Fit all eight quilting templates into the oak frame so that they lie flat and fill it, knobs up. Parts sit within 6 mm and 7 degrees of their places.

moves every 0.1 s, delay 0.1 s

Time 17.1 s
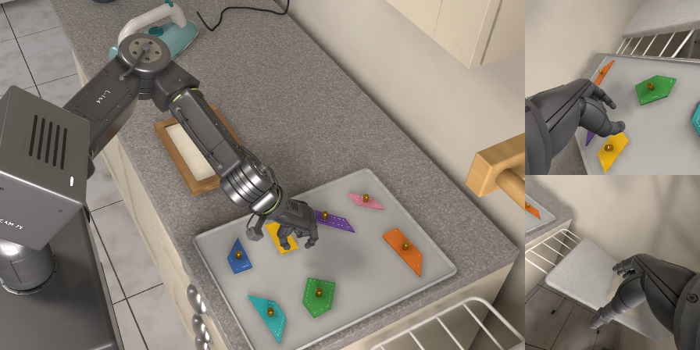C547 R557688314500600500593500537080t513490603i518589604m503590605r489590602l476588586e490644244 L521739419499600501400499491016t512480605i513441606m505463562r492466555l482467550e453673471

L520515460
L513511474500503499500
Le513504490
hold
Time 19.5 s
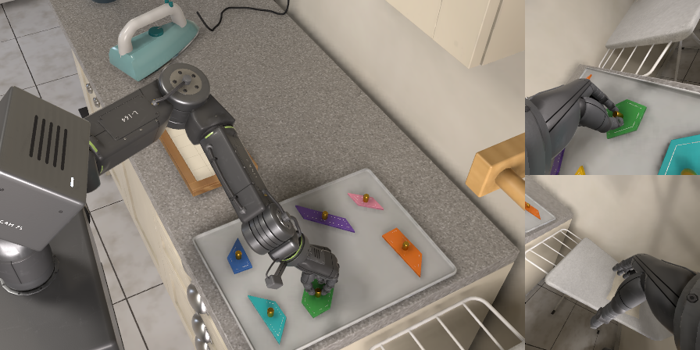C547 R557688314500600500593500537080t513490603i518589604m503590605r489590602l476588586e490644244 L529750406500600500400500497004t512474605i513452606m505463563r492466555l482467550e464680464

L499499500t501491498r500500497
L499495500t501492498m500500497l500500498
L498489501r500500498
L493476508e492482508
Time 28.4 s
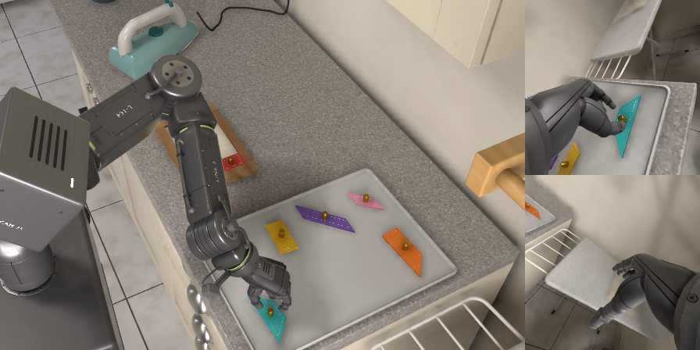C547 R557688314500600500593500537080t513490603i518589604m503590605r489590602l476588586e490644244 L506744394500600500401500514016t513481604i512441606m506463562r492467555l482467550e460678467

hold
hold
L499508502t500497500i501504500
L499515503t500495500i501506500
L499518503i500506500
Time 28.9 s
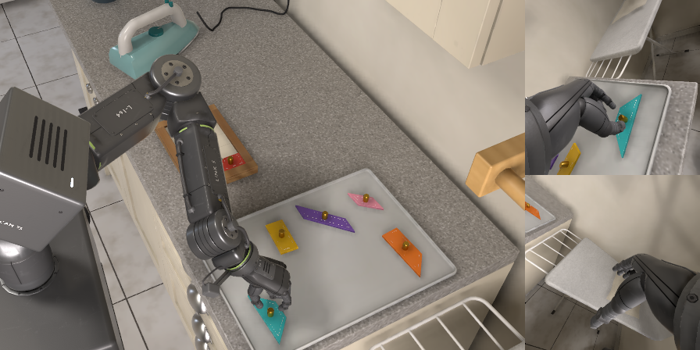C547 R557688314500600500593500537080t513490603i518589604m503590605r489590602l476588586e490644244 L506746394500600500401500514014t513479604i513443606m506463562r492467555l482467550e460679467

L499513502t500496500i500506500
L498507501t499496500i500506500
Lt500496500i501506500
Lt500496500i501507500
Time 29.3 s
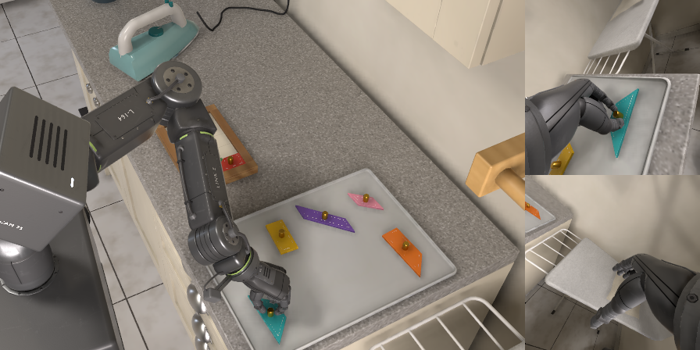C547 R557688314500600500593500537080t513490603i518589604m503590605r489590602l476588586e490644244 L506750395500600500401500514005t513474604i513450606m506463562r492467555l482467550e459682467

Lt500499500i500503499
L499500501t500495498i501507497m500500498r500499499l500500499
Lt500494498i501508496m500500497r500500497l500500498
L499496501t501489498i502510497
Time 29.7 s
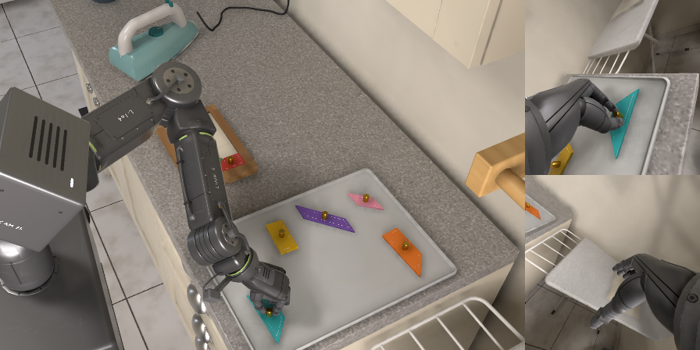C547 R557688314500600500593500537080t513490603i518589604m503590605r489590602l476588586e490644244 L506750395500600500401500514003t512474605i513453606m506463561r492466555l482467549e459682467

L498489501t501490498i501509498m500500497l501500498
L495476508r500500498l501500498e491481507
L491466518i502510497m500500497
L484462533
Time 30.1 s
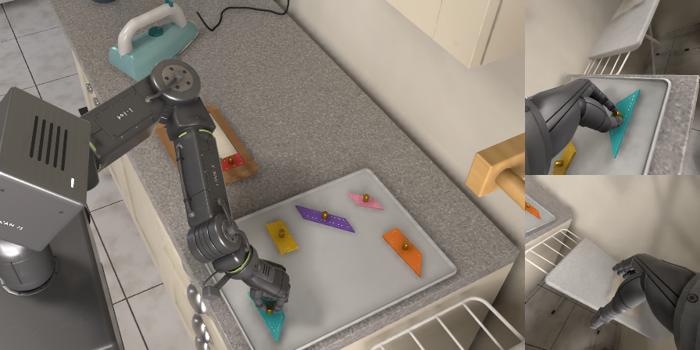C547 R557688314500600500593500537080t513490603i518589604m503590605r489590602l476588586e490644244 L505746396500600500401500514002t512472605i513452607m506463558r492467552l482467547e457677469

L478466546500501500500m500500498r499499498l500499499
L474477555
L472488559
L472496559
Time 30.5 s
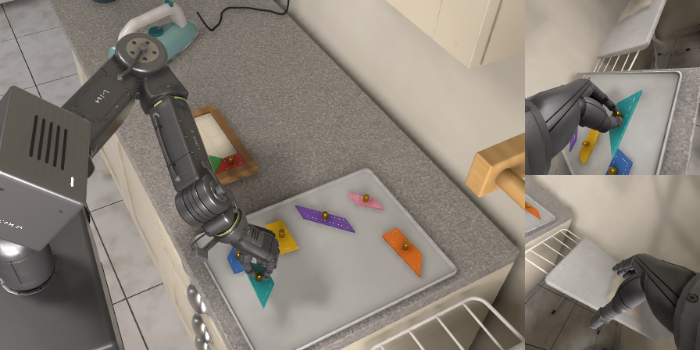C547 R557688314500600500593500537080t513490603i518589604m503590605r489590602l476588586e490644244 L499736411501600500401501515002t512473605i514452607m506463556r491466550l482466546e434671478

L472499559500501501500
L472500558
L472500559
L472500558
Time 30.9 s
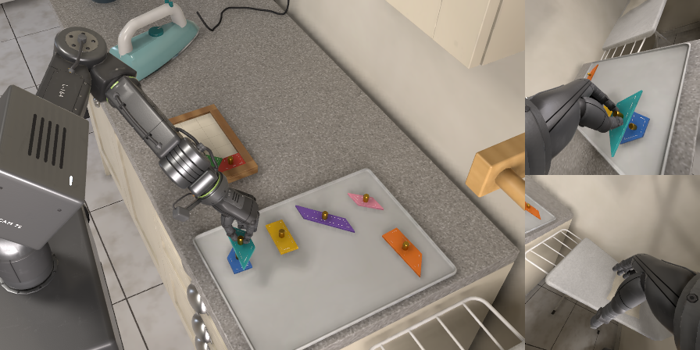C547 R557688314500600500593500537080t513490603i518589604m503590605r489590602l476588586e490644244 L490735430500600499401500516002t512473605i514452607m506463556r491466550l482466546e406674480

L473499559501501500500e433517483
L473499558e442518481
L473500558t502491498r500499499l500500499e450519480
L473500558500501500500
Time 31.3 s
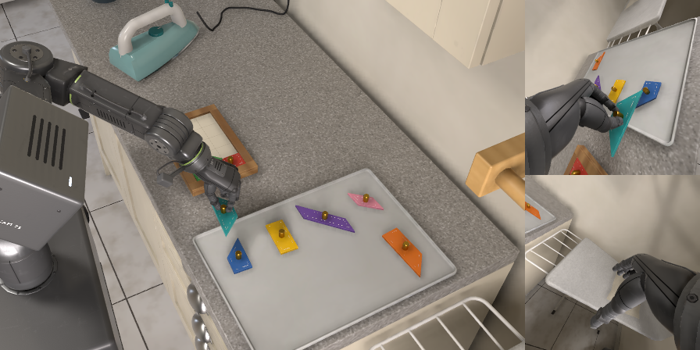C547 R557688314500600500593500537080t513490603i518589604m503590605r489590602l476588586e490644244 L481735450500600500401500517002t512473605i514452607m506463556r491466550l482466546e385680474

L472500558
L472499558
L472500558501501500500e480508487
L472500558e487509490
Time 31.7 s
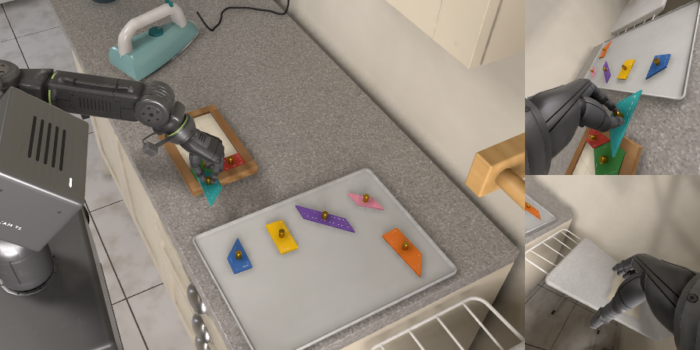C547 R557688314500600500593500537080t513490603i518589604m503590605r489590602l476588586e490644244 L472735469501600499402501517002t513473605i514452607m506463556r491465549l482466545e375683468

L473502558
L473506558501501501500
L474510555
L478510546t503491498
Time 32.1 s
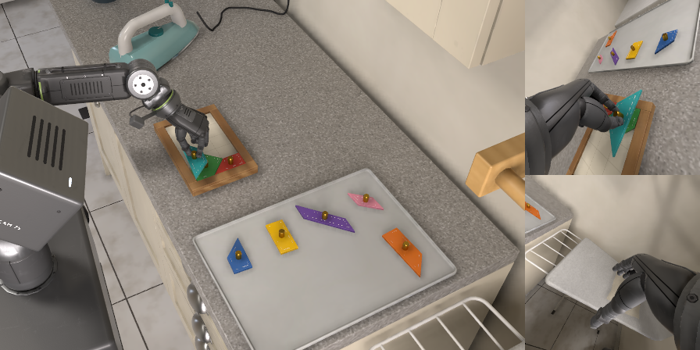C547 R557688314500600500593500537080t513490603i518589604m503590605r489590602l476588586e490644245 L463737488501600499402501518002t513473605i514452607m506463556r491465549l482466545e373685467

L483509534
L490505519
L495502508
L498500502
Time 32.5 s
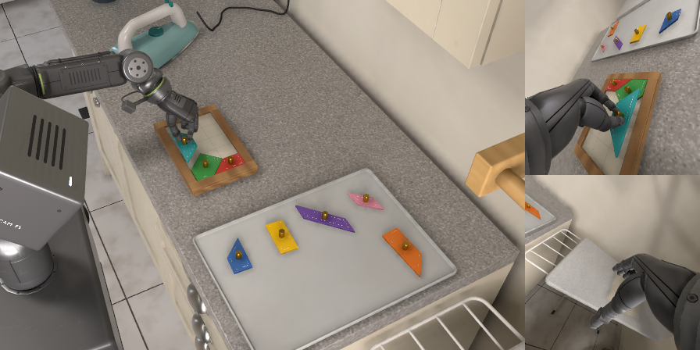C547 R557688314500600500593500537080t513490603i518589604m503590605r489590602l476588586e490644244 L458740499500600499402501519003t514473605i514452607m506463556r491465549l482466545e374685467

hold
hold
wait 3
L500499498
hold
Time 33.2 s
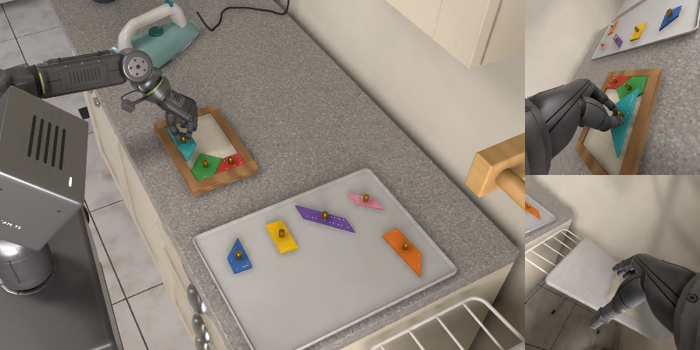C547 R557688314500600500593500537080t513490603i518589604m503590605r489590602l476588586e490644245 L458740500500600500402500519003t514473605i514452607m506463556r491465549l482466545e374685467

L500499498
hold
hold
L501503500502500501500
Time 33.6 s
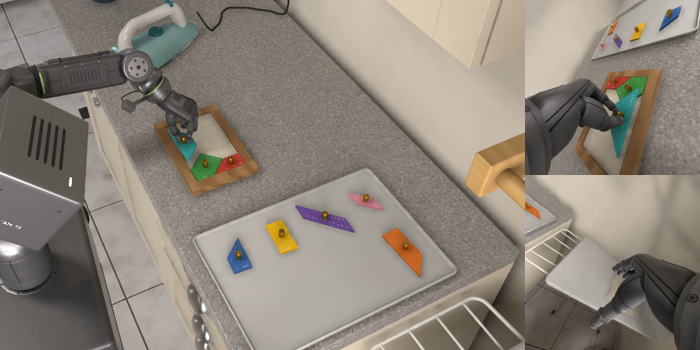C547 R557688314500600500593500537080t513490603i518589604m503590605r489590602l476588586e490644245 L458740499500600500402500519003t514473605i514452607m506463556r491465549l482466545e374685467

L503507502503500501500
L503511502503500501500t500491497e505501503
L501513501502499501500e504503502
L499512500
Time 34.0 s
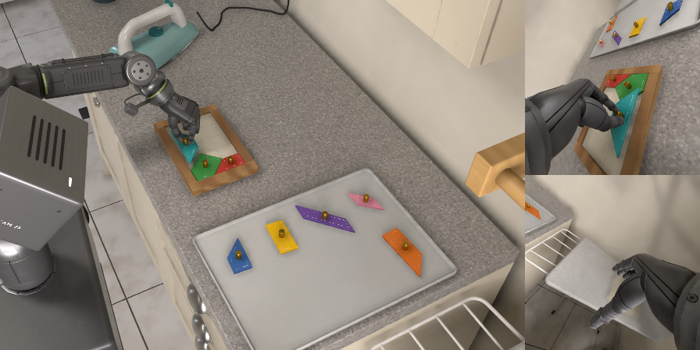C547 R557688314500600500593500537080t513490603i518589604m503590605r489590602l476588586e490644245 L459743500499600503402498519002t514473605i514452607m506463556r491465549l482466545e375685468

L499509499
L499506499
L499504498
L499502497
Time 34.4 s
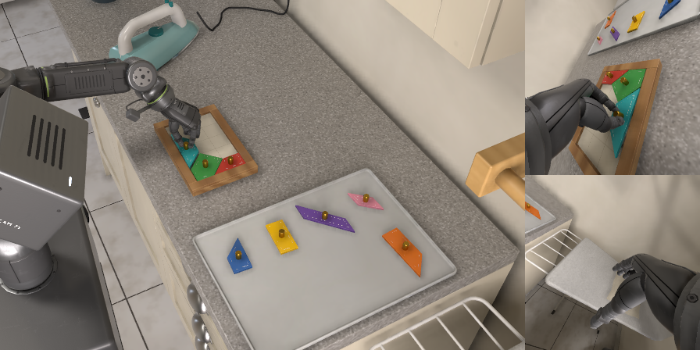C547 R557688314500600500593500537080t513490603i518589604m503590605r489590602l476588586e490644244 L459746500498600503402498518002t514473605i514452607m506463556r491465549l482466545e375685468

L499501496
hold
L499501498
hold
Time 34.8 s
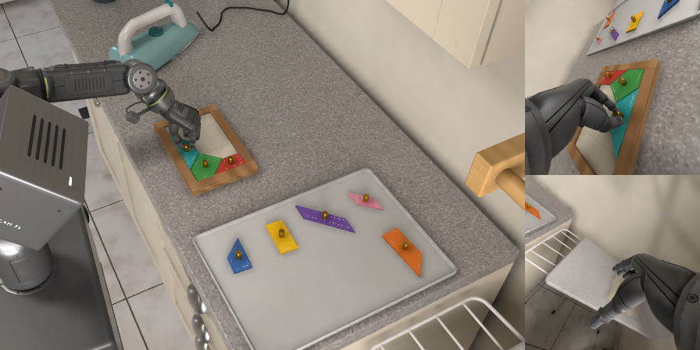C547 R557688314500600500593500537080t513490603i518589604m503590605r489590602l476588586e490644244 L459746499498600503402498518002t514473605i514452607m506463556r491465549l482466545e375685468

hold
hold
hold
L499499499501501500500t501495499i500505499
L499499499502501499500t501500500i500501500
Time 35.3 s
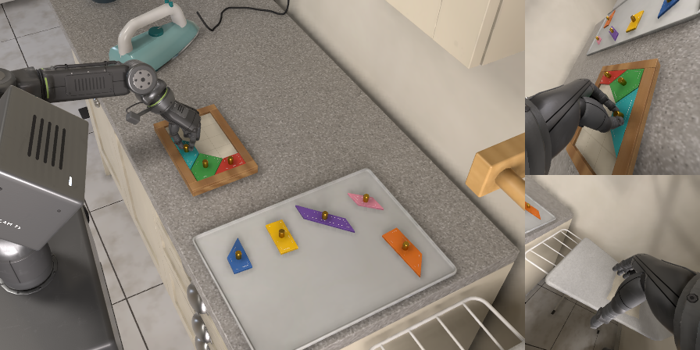C547 R557688314500600500593500537080t513490603i518589604m503590605r489590602l476588586e490644244 L459747499498600503402498518003t514473605i514452607m506463556r491465549l482466545e375685468

Lt500501500i500499500
Lt500502500i500499500
L499499499501500500500t500502500i500498500
Lt500502500i500496500
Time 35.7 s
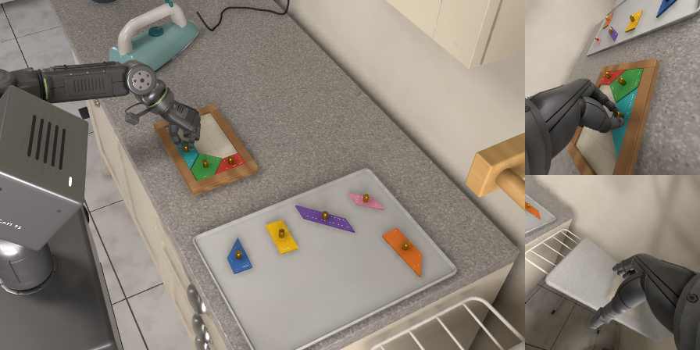C547 R557688314500600500593500537080t513490603i518589604m503590605r489590602l476588586e490644244 L459746499499600505402498519005t514475605i514452607m506463556r491465549l482466545e375685468

Lt500507499i499485499m500500503r500500502l500500501
L499497499t499507499i498483496m500500504r500502503l500500502
L499487500499500500500t499504500i499489497m500500505r500502503l501501504
L501477499498500500500t499500500i499498499r500501503
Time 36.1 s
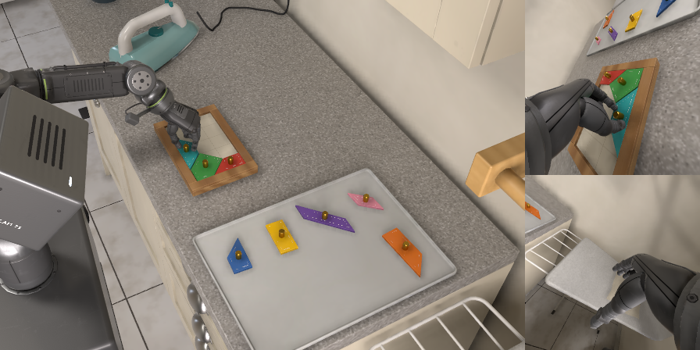C547 R557688314500600500593500537080t513490603i518589604m503590605r489590602l476588586e490644244 L459746499499600505402498519018t513481605i513439605m506463559r492466551l481466546e374685468

L508476496i500503501m500500502
L520482492498499500500m500500501r500500502l500500501
L537490486l500500501
L552495481r500500501
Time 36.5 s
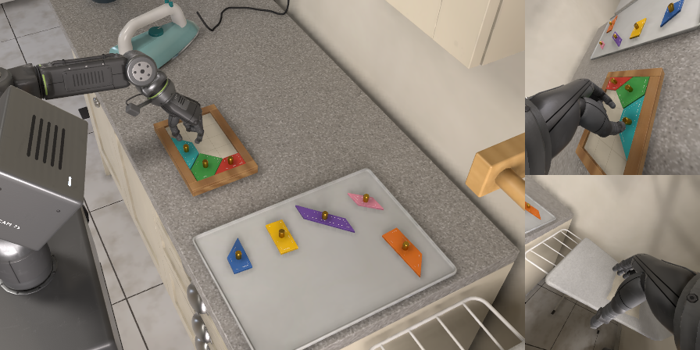C547 R557688314500600500593500537080t513490603i518589604m503590605r489590602l476588586e490644245 L462739498499600503402498518016t513481605i513440605m506463561r492467554l482467549e377683470

L563497477m500500501r500499501
L566498475500499499500
L567498474
L567498474499499499500
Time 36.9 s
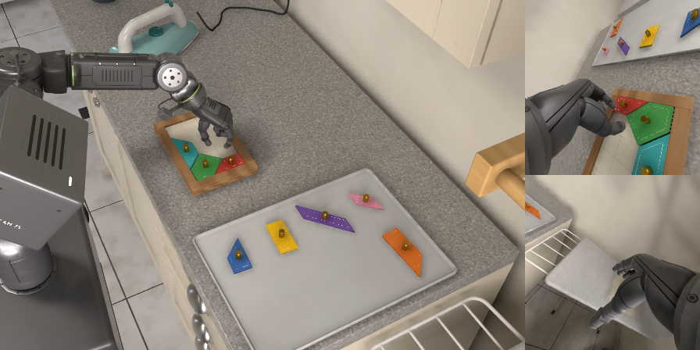C547 R557688314500600500593500537080t513490603i518589604m503590605r489590602l476588586e490644245 L483739491498600502402498517016t512481605i513441605m506463562r492466555l482467550e394677477

L567499474
L568499474499499498500
L568499474
L568499475
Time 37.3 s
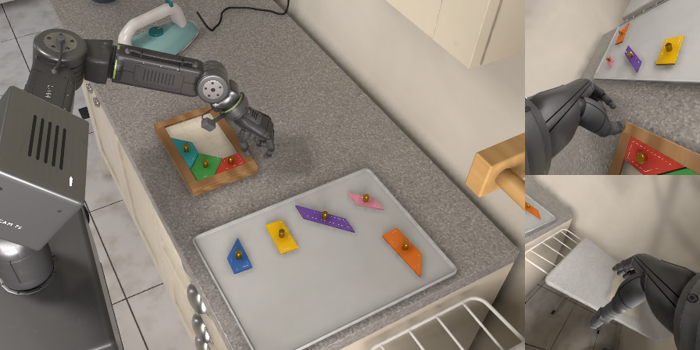C547 R557688314500600500593500537080t513490603i518589604m503590605r489590602l476588586e490644244 L505739483498600501401498516016t512481605i513441605m506463562r492466555l482467550e415672480

L567499475
L567499475500499499500
L567499475e567497482
L567501475500499498500e569501477
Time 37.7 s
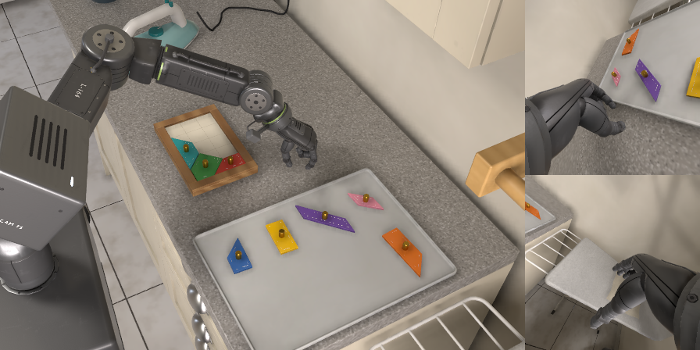C547 R557688314500600500593500537080t513490603i518589604m503590605r489590602l476588586e490644244 L527739475499600501401498516016t512481605i513441605m506463562r492466555l482467550e437671477

L567507475500499498500
L564513476
L553515480500499498500
L539514485
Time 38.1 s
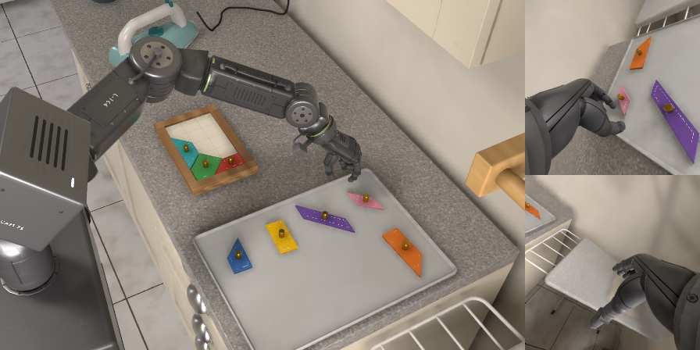C547 R557688314500600500593500537080t513490603i518589604m503590605r489590602l476588586e490644244 L549741467499600500401499515016t512481605i513441605m506463562r492466555l482467550e458674468

L522509492
hold
hold
hold
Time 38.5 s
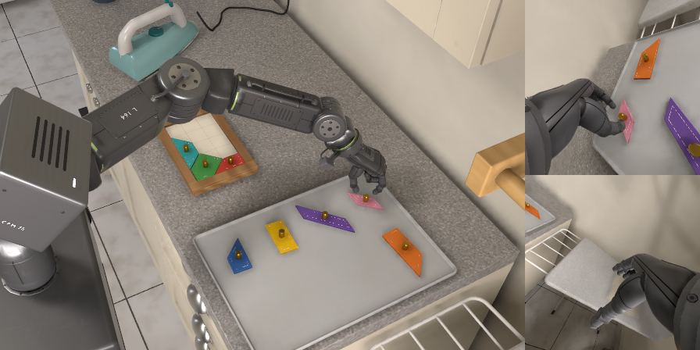C547 R557688314500600500593500537080t513490603i518589604m503590605r489590602l476588586e490645244 L557745464500600500401500515016t512481605i513441605m506463562r492466555l482467550e464678464

L499500500500500500500
L499500500
hold
hold
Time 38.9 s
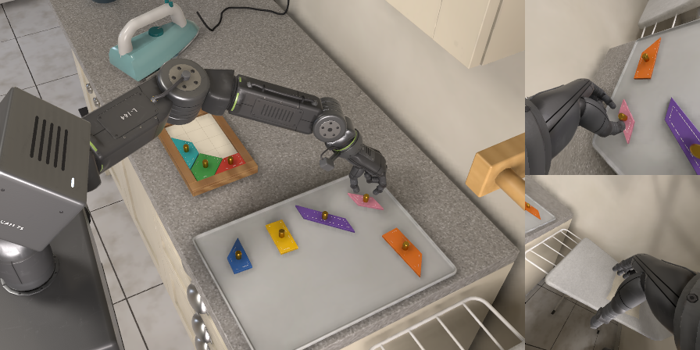C547 R557688314500600500593500537080t513490603i518589604m503590605r489590602l476588586e490645244 L557745464500600500401500515016t512481605i513441605m506463562r492466555l482467550e464678464

hold
hold
L498498501
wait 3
L500507500t500497500i500502500
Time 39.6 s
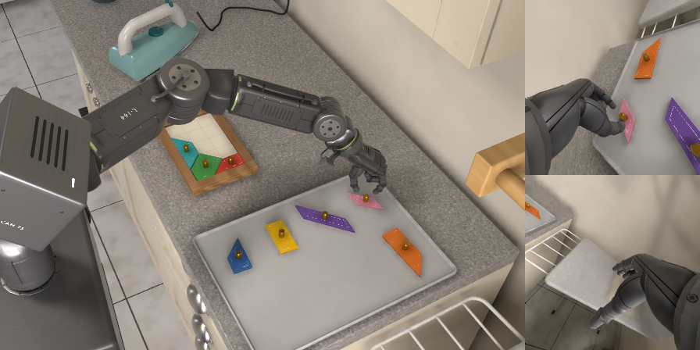C547 R557688314500600500593500537080t513490603i518589604m503590605r489590602l476588586e490645244 L557744465500600500401500515016t512481605i513441605m506463562r492466555l482467550e464678464

L501514500t500494500i500504500
L501517500i500504500
L500513500t500495500i500504500
L499507500t500495500i500504500
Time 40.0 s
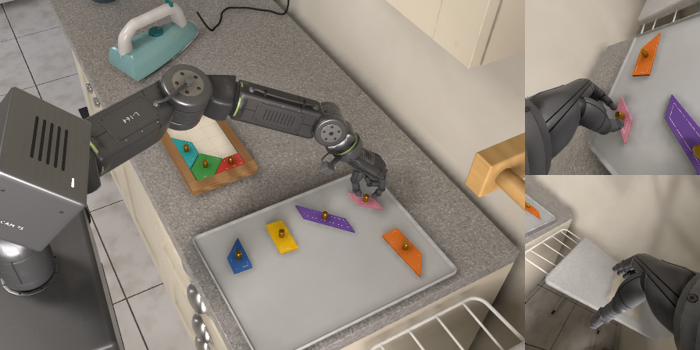C547 R557688314500600500593500537080t513490603i518589604m503590605r489590602l476588586e490645244 L558749465500600500401500515008t513475605i513445605m506463562r492466555l482467550e465681463

Lt500495500i500504500
Lt500495500i500504500
Lt500495500i500505500
Lt500498499i500502499
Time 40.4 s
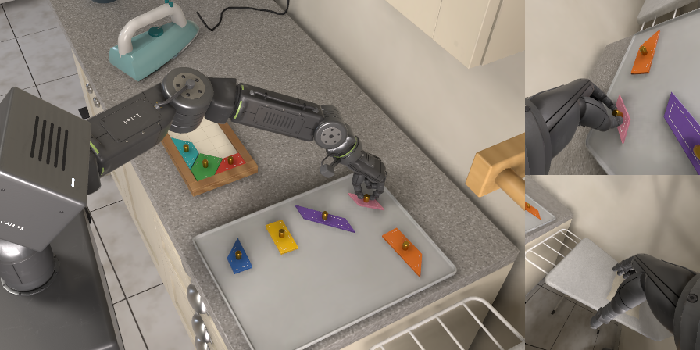C547 R557688314500600500593500537080t513490603i518589604m503590605r489590602l476588586e490645244 L558750465500600500401500515002t513471605i513448606m506463562r492466555l482467550e465682463

Lt501494498i501506498m500500498r500500499l500500499
L499495500m500500497r500500497l500500498
L497489500t501493498i501506499
L490476503i501506498m500500497l501500498
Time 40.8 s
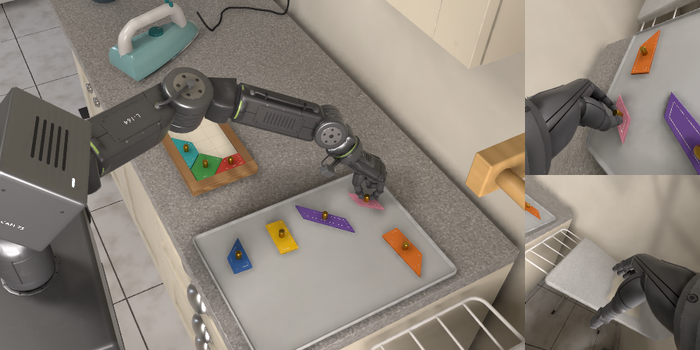C547 R557688314500600500593500537080t513490603i518589604m503590605r489590602l476588586e490645244 L558749465500600500401500515001t513470605i513449605m506463560r492466553l482467548e465681463

L480466507t500493498r500500498l501500498e480474517
L465462514m500500497r500500498e466469524
L451466519500501500500
L441478523
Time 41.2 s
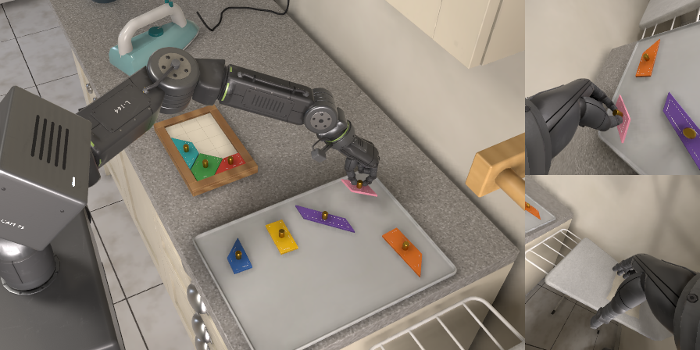C547 R557688314500600500593500537080t513490603i518589604m503590605r489590602l476588586e490644244 L549738468501600500401501515001t512470605i513449605m506463557r492466551l482467546e455672470

L438488524m500500499r500499499l500499499
L438496524499502501500
L438499524
L438500524499502501500
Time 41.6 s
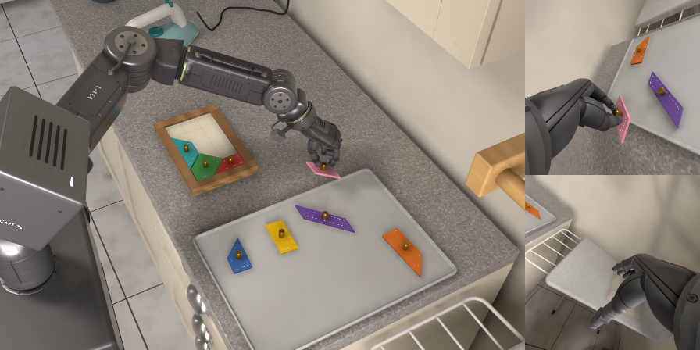C547 R557688314500600500593500537080t513490603i518589604m503590605r489590602l476588586e490644244 L529735476501600500401501516001t512470605i513449605m506463556r492465550l482466545e435670478

L437499525
L437499524500502500500
L437499524
L438500524500502501500
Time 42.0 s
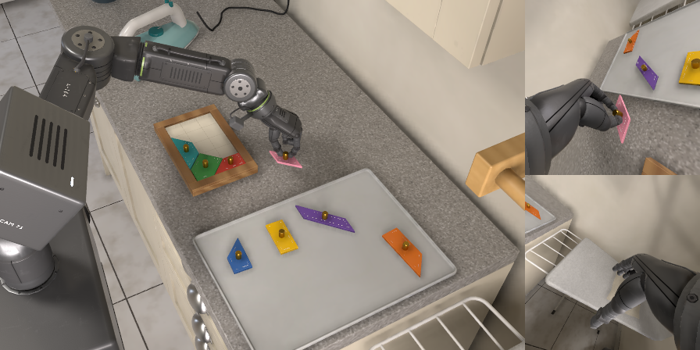C547 R557688314500600500593500537080t513490603i518589604m503590605r489590602l476588586e490644244 L509735484501600500402501518001t512470605i513449605m506463556r492465550l482466545e415673481

L438500525
L438501525499502501500
L438502524
L438506524500502500500
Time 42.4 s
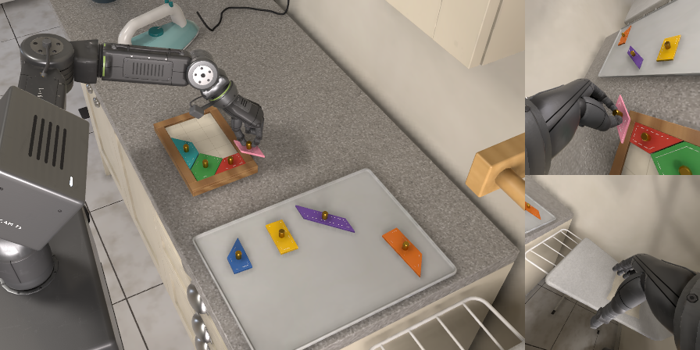C547 R557688314500600500593500537080t513490603i518589604m503590605r489590602l476588586e490644244 L489735492501600500402501519001t512470605i513449605m506463556r492465550l482466545e397676478

L441509523
L450511519e469510487
L463510514500501501500e479509491
L479506508
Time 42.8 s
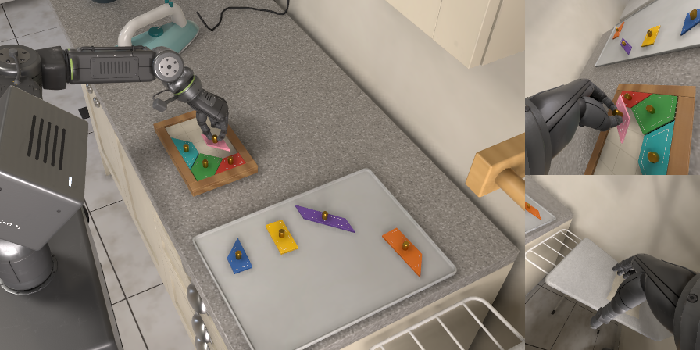C547 R557688314500600500593500537080t513490603i518589604m503590605r489590602l476588586e490644244 L472739499501600500402501521001t512470605i513449605m506463556r492465550l482466545e385679474

hold
hold
hold
L498499499t502493498
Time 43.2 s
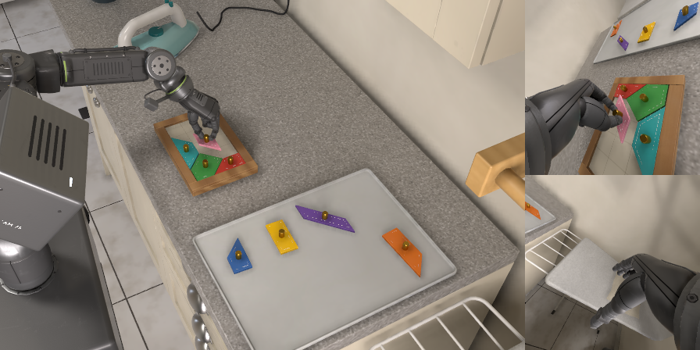C547 R557688314500600500593500537080t513490603i518589604m503590605r489590602l476588586e490644245 L470740500500600500402500521001t512470605i513449605m506463556r492465550l482466545e384680473

hold
L499502500500499500500
L499508501500498501500
L500512501500497501500
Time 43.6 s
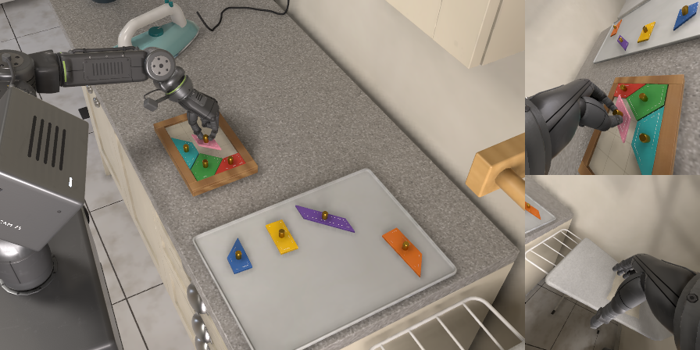C547 R557688314500600500593500537080t513490603i518589604m503590605r489590602l476588586e490644244 L470740500500600500402500520001t513470605i513449605m506463556r492465550l482466545e384680473

L499513501
L499511500
L499509499
L499507499
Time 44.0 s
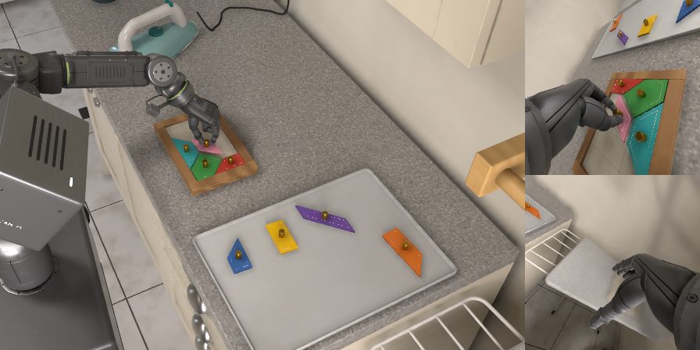C547 R557688314500600500593500537080t513490603i518589604m503590605r489590602l476588586e490644244 L470745501499600500402500518001t513470605i513449605m506463556r492465550l482466545e385679474

L499505499
L499503499
L498502498
hold
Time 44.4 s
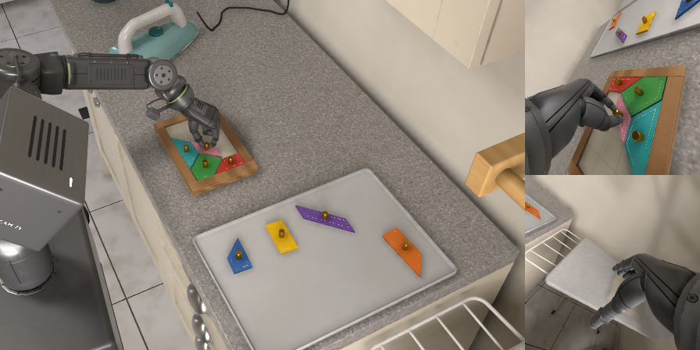C547 R557688314500600500593500537080t513490603i518589604m503590605r489590602l476588586e490644244 L470746501499600500402500518001t513469604i513448605m506463556r492465550l482466545e385679474

L498501498
hold
hold
hold
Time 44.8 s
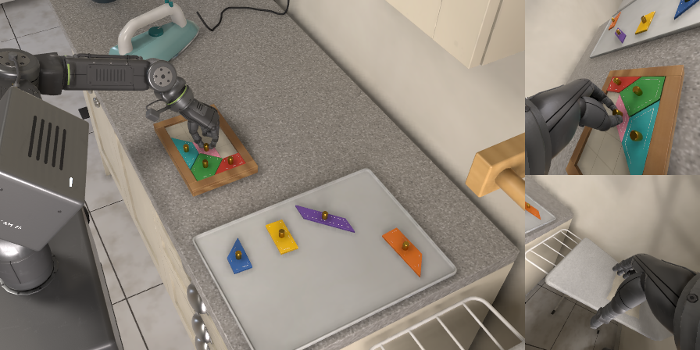C547 R557688314500600500593500537080t513490603i518589604m503590605r489590602l476588586e490644244 L469747500500600500402500518001t513469604i513448605m506463556r492465550l482466545e385679474

hold
hold
L500499498
L500500498
Lt500494498
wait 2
